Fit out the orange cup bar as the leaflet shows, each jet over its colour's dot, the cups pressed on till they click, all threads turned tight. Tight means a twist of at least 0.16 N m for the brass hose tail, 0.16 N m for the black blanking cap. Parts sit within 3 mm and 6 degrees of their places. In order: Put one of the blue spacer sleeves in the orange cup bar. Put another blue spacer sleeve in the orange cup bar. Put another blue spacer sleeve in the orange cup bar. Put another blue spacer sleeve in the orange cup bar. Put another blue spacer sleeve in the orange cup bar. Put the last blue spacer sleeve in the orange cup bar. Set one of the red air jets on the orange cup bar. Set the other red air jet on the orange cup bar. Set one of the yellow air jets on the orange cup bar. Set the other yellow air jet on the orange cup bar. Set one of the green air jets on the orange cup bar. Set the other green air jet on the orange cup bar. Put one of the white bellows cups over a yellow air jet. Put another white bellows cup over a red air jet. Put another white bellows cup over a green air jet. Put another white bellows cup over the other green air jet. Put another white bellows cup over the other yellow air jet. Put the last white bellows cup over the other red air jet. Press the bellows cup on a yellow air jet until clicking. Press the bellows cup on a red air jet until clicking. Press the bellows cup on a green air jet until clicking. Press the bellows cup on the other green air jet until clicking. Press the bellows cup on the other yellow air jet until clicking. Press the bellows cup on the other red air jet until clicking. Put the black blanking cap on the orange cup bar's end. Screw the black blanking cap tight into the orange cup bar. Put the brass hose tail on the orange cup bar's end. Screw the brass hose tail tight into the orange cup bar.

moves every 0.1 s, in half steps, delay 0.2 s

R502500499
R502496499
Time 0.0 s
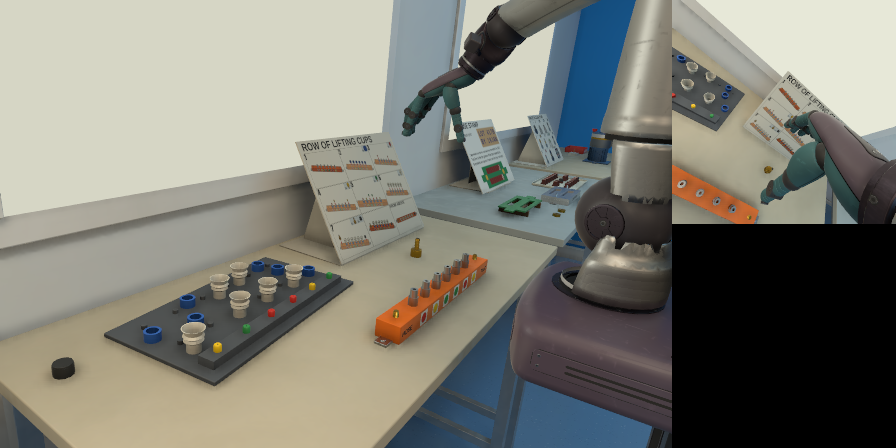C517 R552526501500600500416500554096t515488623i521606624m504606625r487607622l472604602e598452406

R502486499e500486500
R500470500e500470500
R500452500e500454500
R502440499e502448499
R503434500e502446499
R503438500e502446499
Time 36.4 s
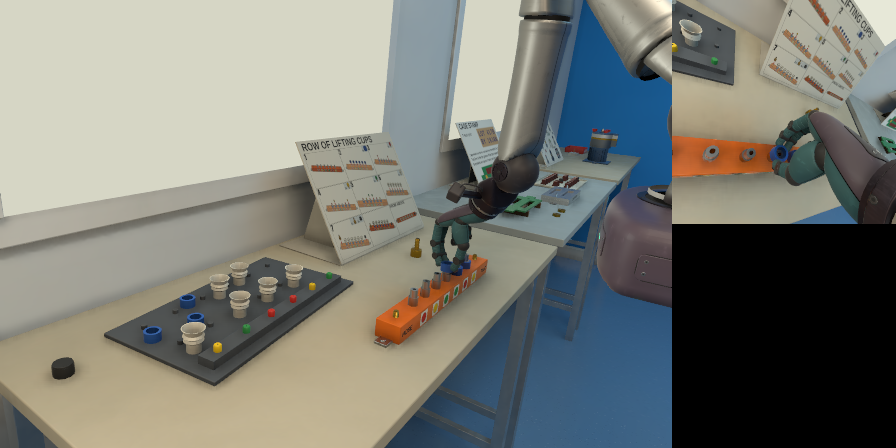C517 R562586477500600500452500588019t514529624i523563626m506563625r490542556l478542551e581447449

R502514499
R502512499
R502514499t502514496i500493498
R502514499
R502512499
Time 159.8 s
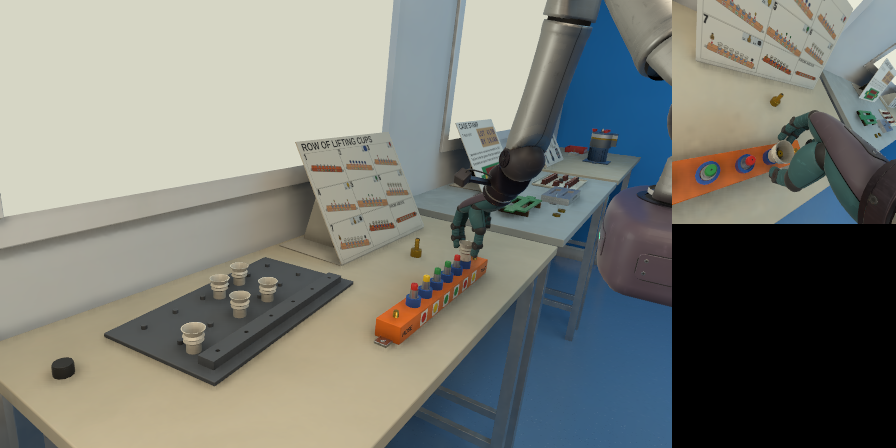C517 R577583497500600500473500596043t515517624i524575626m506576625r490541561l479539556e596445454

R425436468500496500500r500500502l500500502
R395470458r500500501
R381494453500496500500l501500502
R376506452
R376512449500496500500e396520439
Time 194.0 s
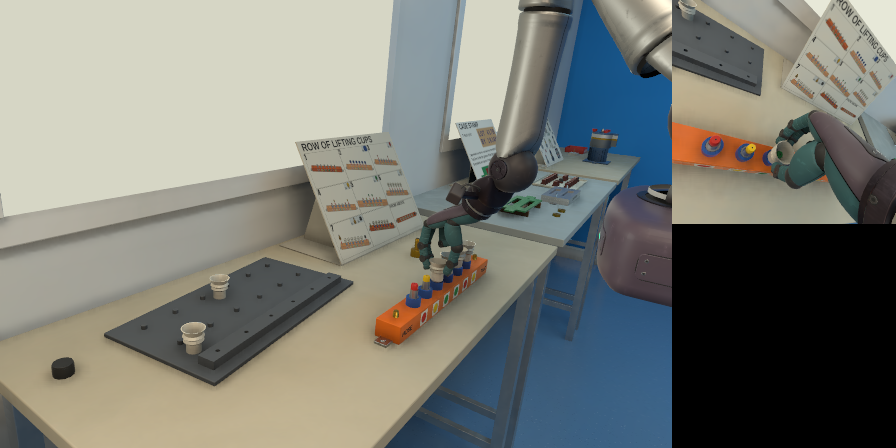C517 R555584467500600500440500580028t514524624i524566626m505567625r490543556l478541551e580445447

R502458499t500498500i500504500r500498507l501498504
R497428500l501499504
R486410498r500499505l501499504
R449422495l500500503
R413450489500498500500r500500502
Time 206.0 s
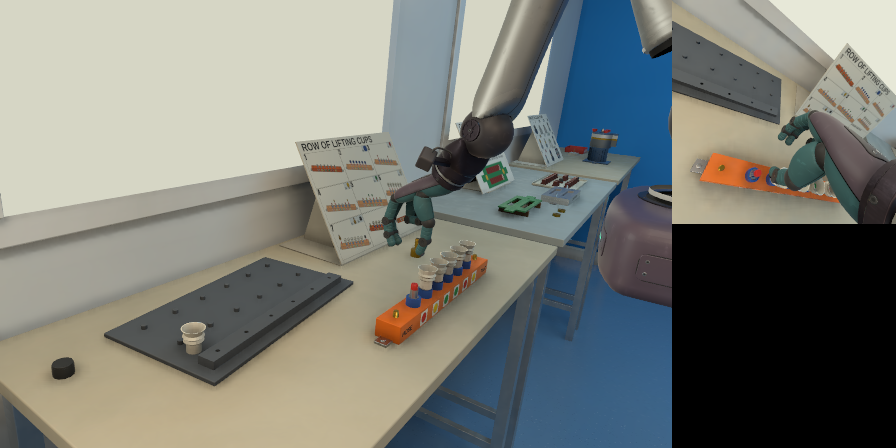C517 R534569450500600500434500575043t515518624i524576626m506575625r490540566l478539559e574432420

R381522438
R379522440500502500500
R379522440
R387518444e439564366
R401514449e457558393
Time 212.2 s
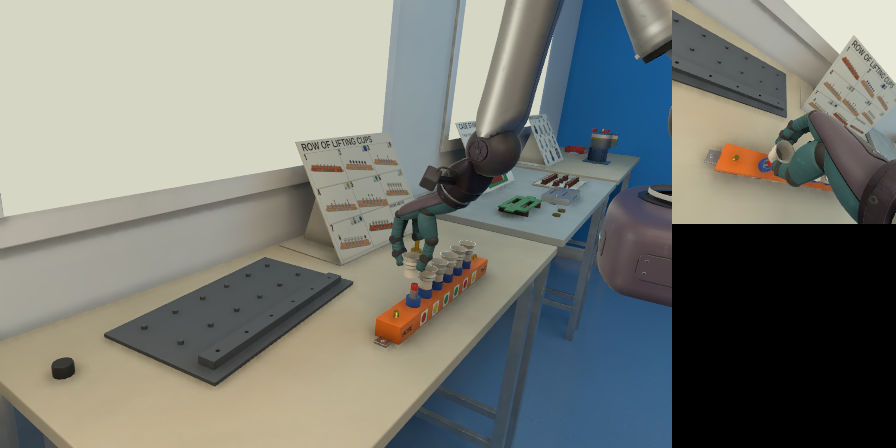C517 R539575446500600500435500576023t515527624i524564626m506566625r490543556l478542551e568436419

hold
hold
hold
hold
hold
hold
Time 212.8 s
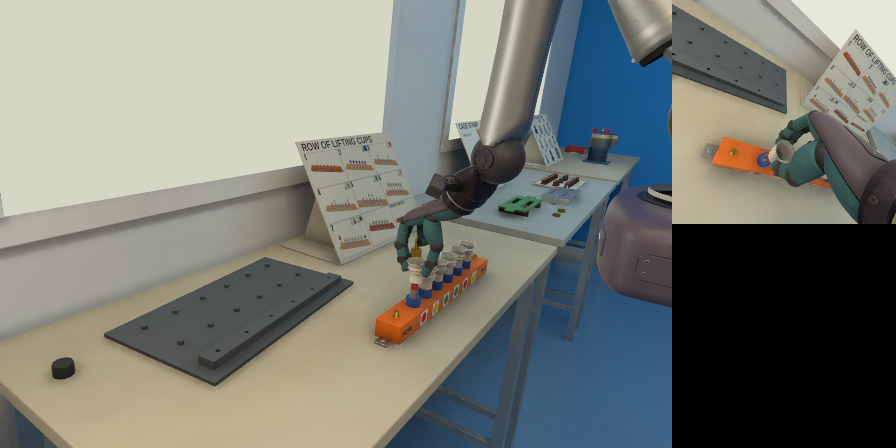C517 R541577447500600500435500576023t515527624i524564626m506566625r490543556l478542551e567438423

hold
R503502500
R502506499
R502510499
R500512500
R501512502
R503512500
R503514500
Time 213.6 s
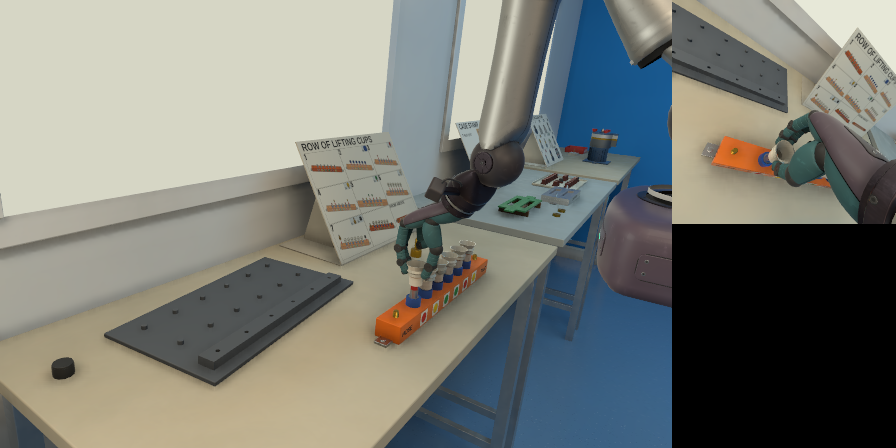C517 R541579447500600500435500576023t515527624i524564626m506566625r490543556l478542551e566440424

R502514499
R503514500t504518495i498488496m500493498
R503514500
R503514500
R502512499
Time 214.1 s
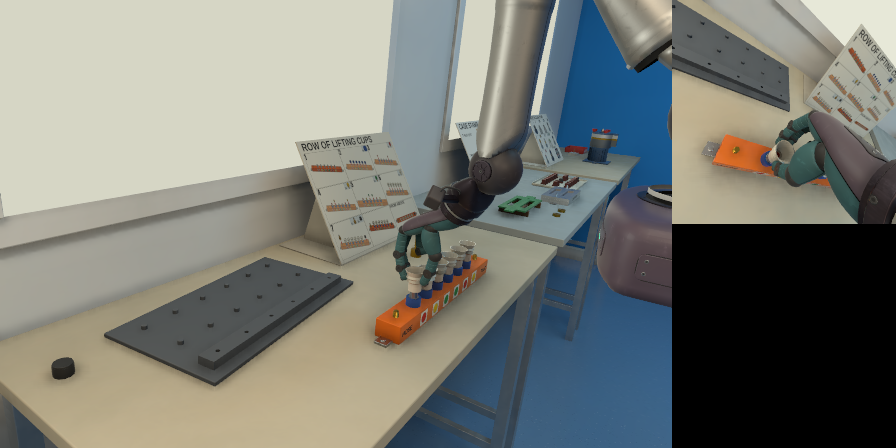C517 R541582447500600500435500576023t515527624i524564626m506566625r490543556l478542551e563443426

hold
hold
R503500500
hold
hold
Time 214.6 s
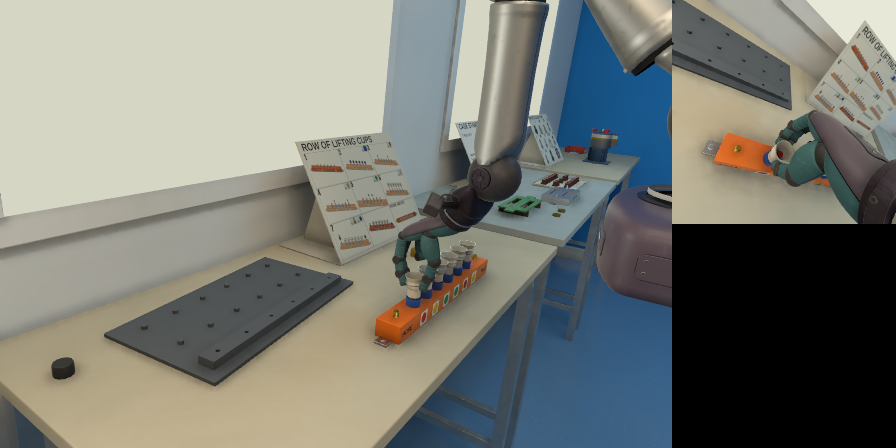C517 R541584447500600500435500576023t516527624i524564626m506565625r490543556l478542551e562445427

hold
hold
hold
R500500500t502518495
hold
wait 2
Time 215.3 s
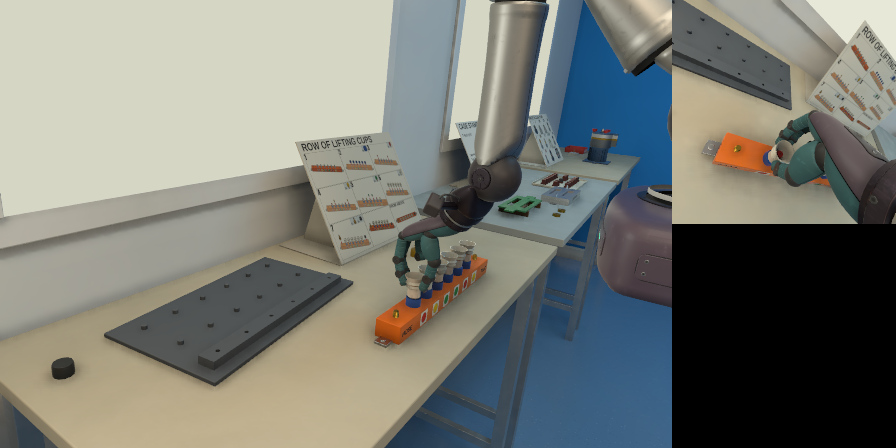C517 R541584447500600500435500576023t515527624i524564626m506566625r490543556l478542551e562445427

Rt502512497i498492498m500496499
R503500500501498502500t500503500i500498500m500499500
Rt500499500i500502500m500501500
Rt500497500i500504500m500504500
R502500499500498500500t500494500i500509500m500507500r500500501l500500501
R502494499t501491500i500511500m500510500r500498504l500498504
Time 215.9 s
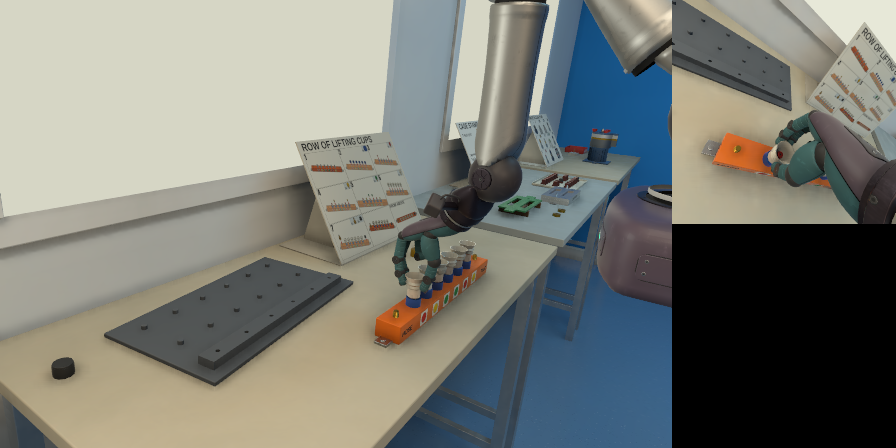C517 R541584447500600500434499575026t514525625i524565626m506567625r490543556l478542551e562445428

R502478499t501495500i500507500m500506500r500499503l500499503
R503456500r500498506l500499504
R508426507500506500500
R516406518498514501500r500500504l501498504
R537420547498522501500r500500502l501498503
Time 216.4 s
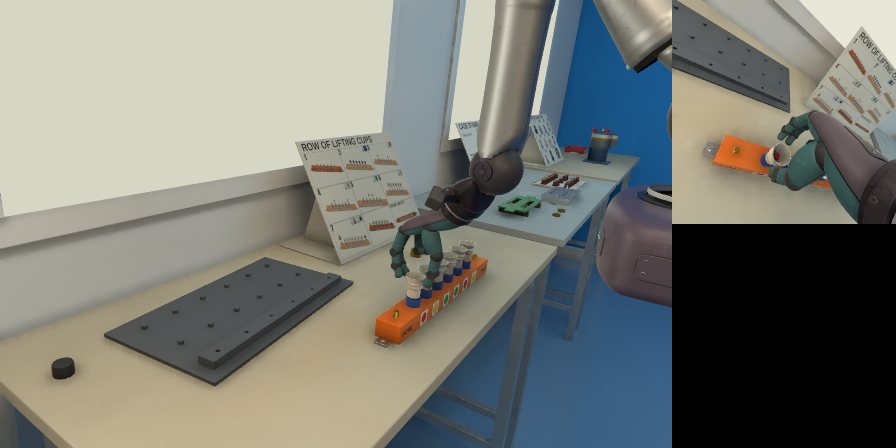C517 R541580447500600500434500575043t515518624i524576626m506576625r490541561l478541555e564442426

R558450576500526500500t500507500i499492499m500494500r500500503l501499503
R576486601500528500500t500512500i499486499m500488500
R582506613500528500500t500512500i500487500m500488500
R586516615500528500500t500511500i500488500m500488500
R588518614500528500500t500509500i500495500m500495500
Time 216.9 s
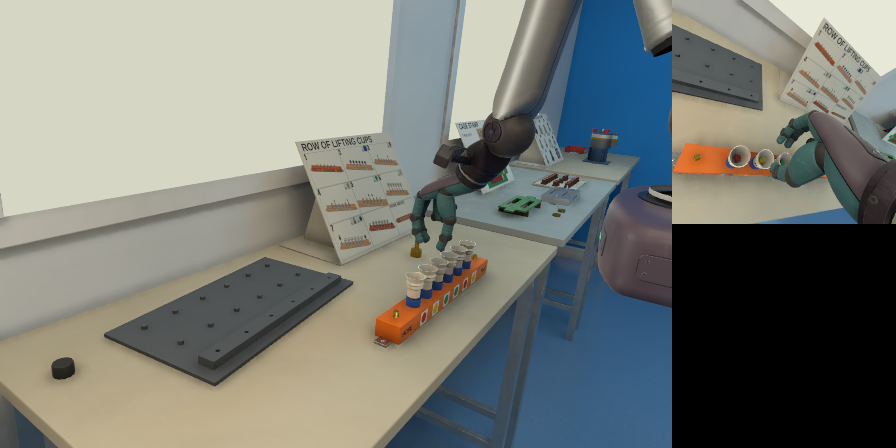C517 R550568460499600500447500585026t515526625i523566625m506568625r490540566l479539559e578431421

R587518612500528500500t500503500i500496500m500495500
R587518612500528500500i500499500m500499500
R582518609502526499500t500506498i499495499m500496499r500500499
R575520599502524499500t500501500i500499500m500499500r500499500
R556522573502518499500t500509497i499496498m500496498r500500499l500500499
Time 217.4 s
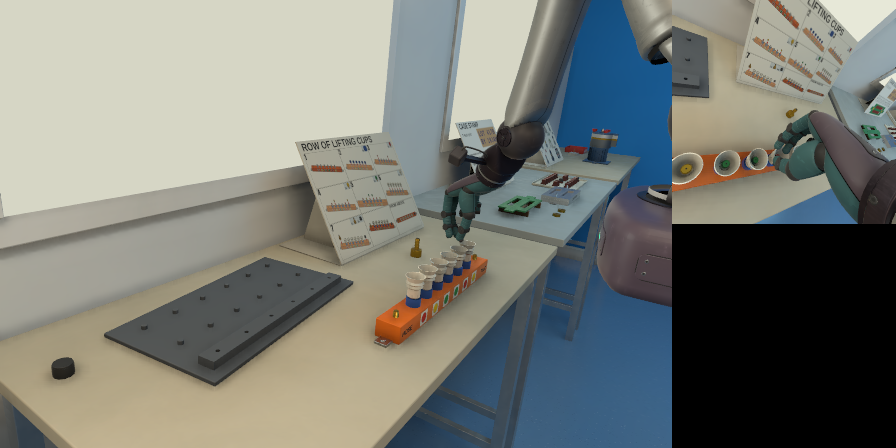C517 R569573486500600499467500594007t516535624i524557625m506558625r490541566l479539559e587436440

R537522545t501515494i499493497m500493496r500500497l500500497
R519518519t500499501i500502501m500500501r500500501l500500501
Rm500503502
Ri501503501r500500502l500500502
hold
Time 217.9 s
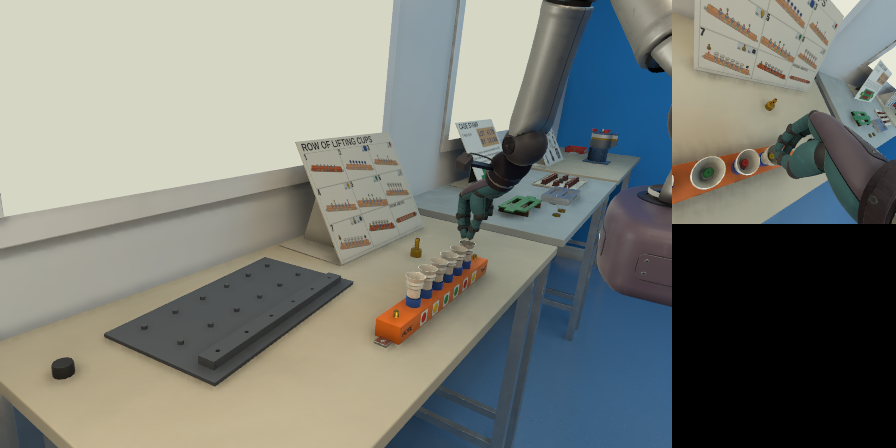C517 R577577497500600500474500597000t515542623i523555625m506555624r490540565l479539559e590440447

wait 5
R500498497
hold
hold
hold
R500504497
R500510497
R500514497
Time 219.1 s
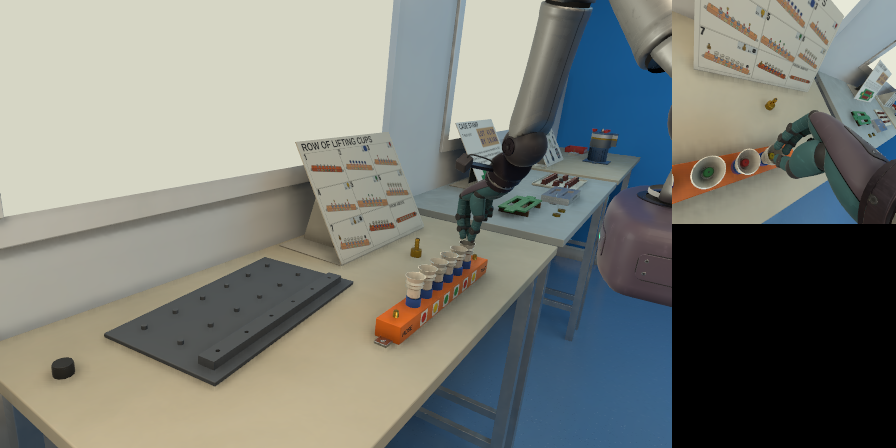C517 R577577496500600500474500597004t515537625i524556625m506557625r490540566l478539560e590441447

R502514499
R503512498
R503516498t500499500
R505520496
R505522496t499499500
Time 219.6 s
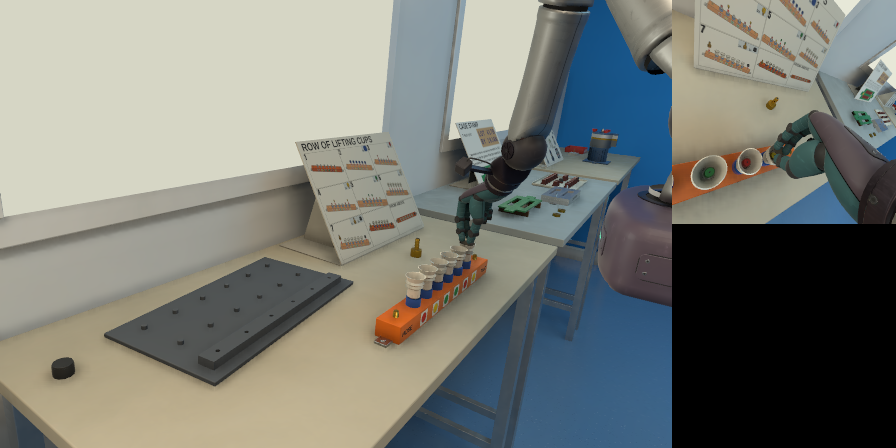C517 R577578496500600500474500597004t515538624i524557625m506557625r490540566l478539560e589442448

R505522496
Ri500502501
hold
Rm500502502
Ri500502501
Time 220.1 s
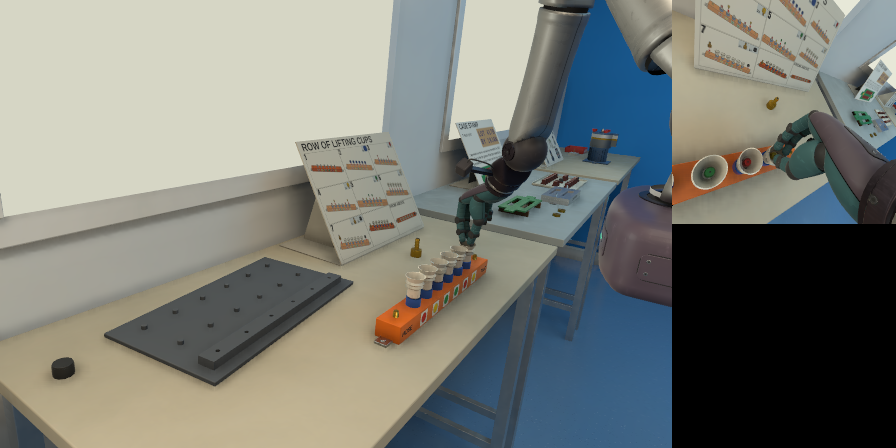C517 R577579496499600501474499597004t515537624i524556625m506556624r490540566l478539560e589443449

Ri500503501
R503514498
R503502498i500503501m501503502
R500490497
R498476494500498500500
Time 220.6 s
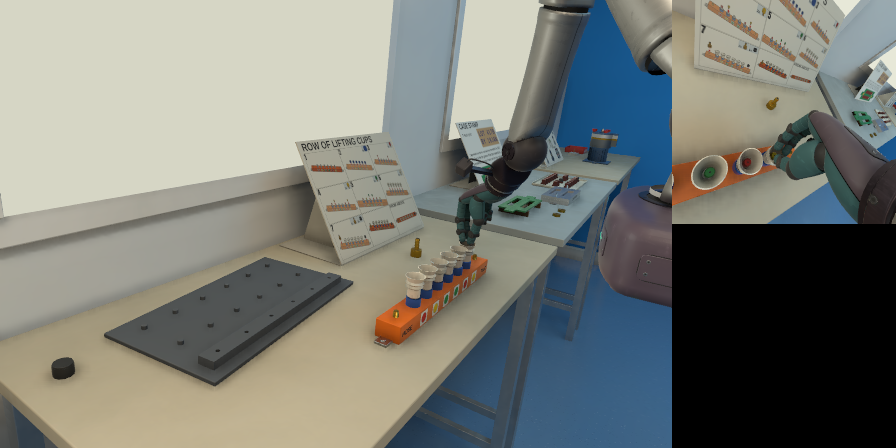C517 R577579496499600501474499597004t515537624i523556625m506556625r490540566l478539560e589443449

R487470479500492500500m500501499
R473478456500482500500i500499499m500499498
R463498443500478500500
R464518447500480500500
R476524463500486500500
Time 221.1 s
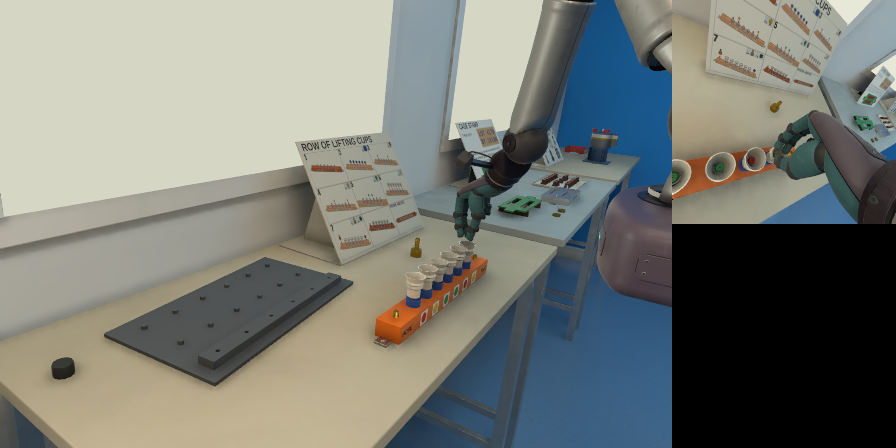C517 R574575492500600500469500595006t515537624i523558625m507558625r490540566l478539560e590439445

R490522480
R499518491
R503514498
R504518499t501500500
R504520499
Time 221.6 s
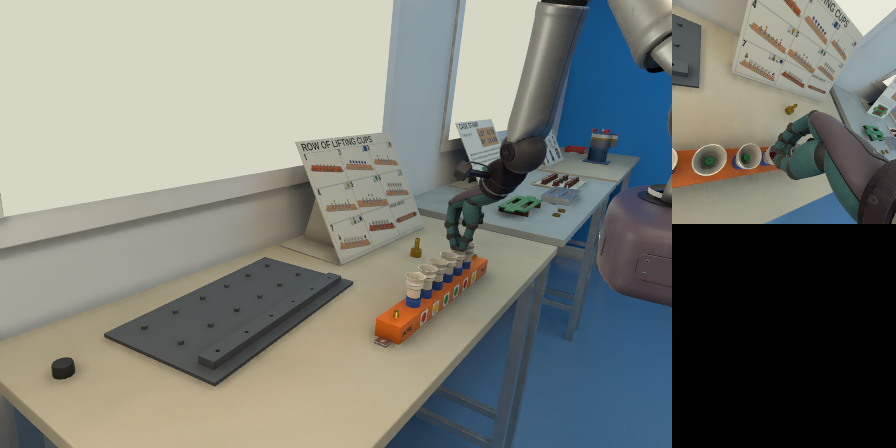C517 R570579486500600500461500592006t514537624i523557625m507557625r490540566l478539560e587441446

R504522499t501504499i500499500m499499500
Rt501511497i499497499m499497499r500500497l501500498
Rt502516495i499494498m499494498
R506520501t502518494r500500497l501500497
Rt500498501i501503501m500503502r500500502l500500501
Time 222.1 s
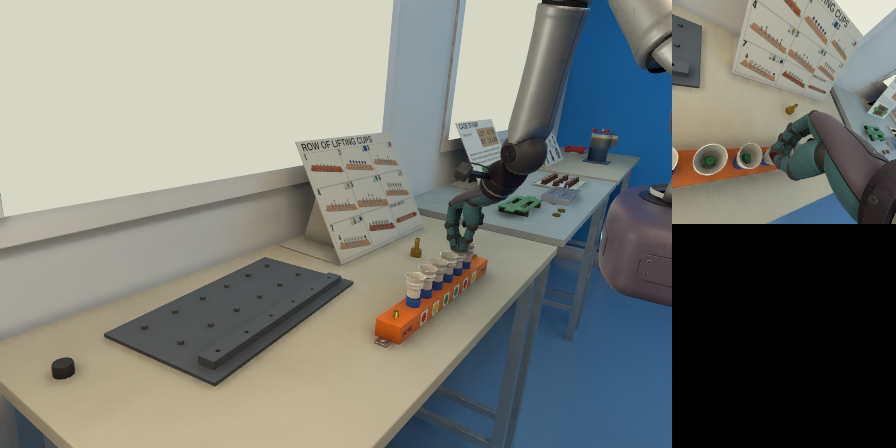C517 R570579486499600500461500592003t515537624i523556625m506555624r490540565l479539559e587441446

Rt500495502i501505502r500500502
Rt500493502
R500514503r500500501l500500501
R500504500t500495502m501503501
R497490500t500495502
